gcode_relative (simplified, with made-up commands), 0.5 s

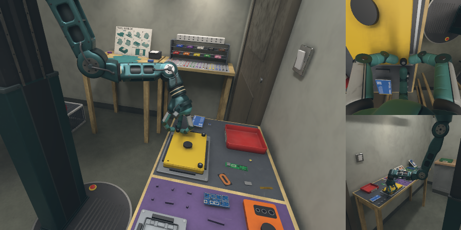R 472 107 875, 0 -1 -100, -89 46 0, 26, tips 0 -21 137, 18 11 136, -18 11 137. Base. Camera 585 -542 1305, -18 86 -48, 97 24 6

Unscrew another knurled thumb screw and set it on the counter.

G91 G1 X0.1 Y0.4 Z-3.3 A0.3 B0.1 C-51.0 S26.2
